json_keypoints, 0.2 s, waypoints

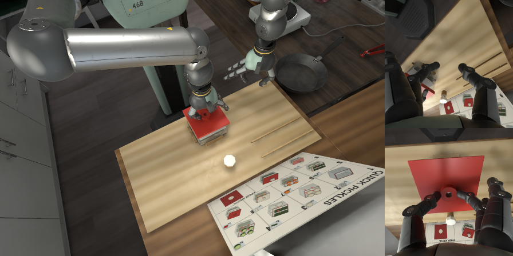R 445 8 137, -1 4 -100, -2 100 4, 30, tips 0 -25 144, 23 80 145, 0 23 146, -23 79 145. L 429 223 167, -1 0 -100, 71 70 -1, 38, tips 0 29 145, 23 -101 131, 0 -27 147, -23 -103 129. Base. Camera 777 -138 761, -43 11 -90, 44 89 -10
{"right": {"points": [446.0, 3.2, 256.6, 445.6, -17.4, 135.7, 444.6, 32.9, 137.6], "thumb": [0.0, -25.0, 144.5], "index": [23.0, 80.0, 144.6], "middle": [0.0, 23.1, 146.0], "ring": [-23.0, 78.8, 145.0]}, "left": {"points": [430.5, 223.6, 287.1, 449.5, 243.6, 166.8, 408.4, 203.3, 167.4], "thumb": [0.0, 28.7, 145.3], "index": [23.0, -100.9, 130.8], "middle": [0.0, -26.5, 147.1], "ring": [-23.0, -102.5, 129.2]}, "base": [0.0, 0.0, 0.000]}

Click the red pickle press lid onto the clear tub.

{"right": {"points": [446.0, 2.8, 252.2, 445.7, -9.7, 131.5, 445.0, 25.8, 133.1], "thumb": [0.0, -12.3, 140.6], "index": [23.0, 79.6, 144.7], "middle": [0.0, 4.3, 139.8], "ring": [-23.0, 78.4, 145.1]}, "left": {"thumb": [0.0, 28.5, 145.3], "index": [23.0, -103.4, 128.3], "middle": [0.0, -26.6, 147.1], "ring": [-23.0, -102.4, 129.8]}}
